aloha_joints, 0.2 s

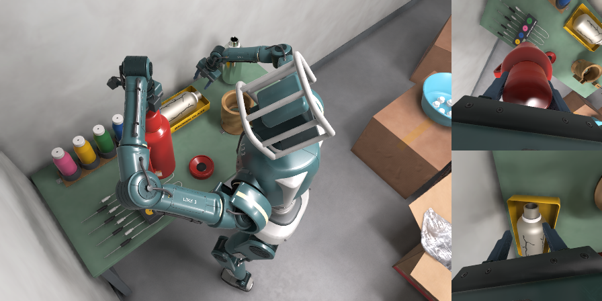R joints 71 59 -91 68 -86 48 -77, 576 -418 163, 36 16 -92, -93 13 -34, 62. L joints 135 31 -97 86 128 -109 61, 402 142 607, -1 1 -100, 3 -100 -1, 70. Torso joints 459. Base. Camera -72 590 1444, 23 -48 -85, -87 -49 5
[2.362, 0.546, -1.694, 1.506, 2.241, -1.904, 1.056, 0.64, 1.242, 1.021, -1.587, 1.194, -1.504, 0.842, -1.345, 0.56, 0.459, 0.000, 0.000, 0.000]

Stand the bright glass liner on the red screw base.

[2.363, 0.544, -1.693, 1.504, 2.242, -1.906, 1.056, 0.55, 1.362, 1.066, -1.597, 1.272, -1.593, 1.011, -1.398, 0.56, 0.459, 0.000, 0.000, 0.000]
